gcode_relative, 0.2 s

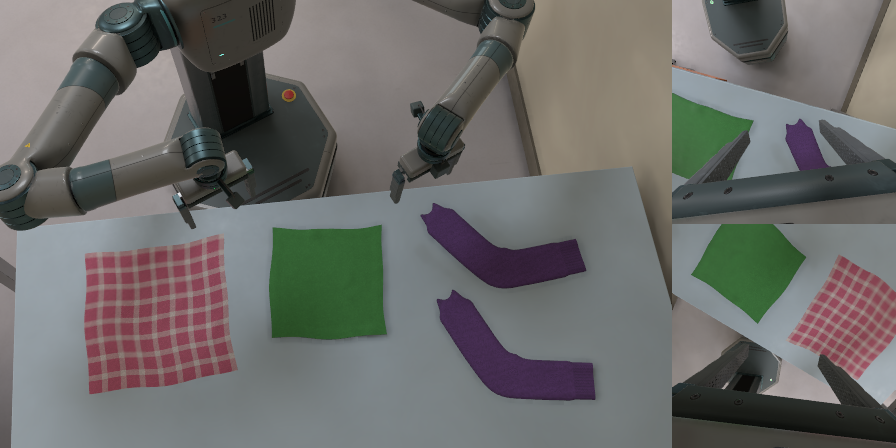R 460 -246 1014, 0 0 -100, 0 -100 0, 128. L 605 170 945, 0 0 -100, 0 100 0, 128. Base. Camera 1032 -362 2430, -28 20 -94, 51 86 3

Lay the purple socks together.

T1 G91 G1 X1.0 Y1.3 Z-0.2
T2 G91 G1 X0.9 Y1.2 Z-1.0
M100 (base) 29.4 22.4 -1.8
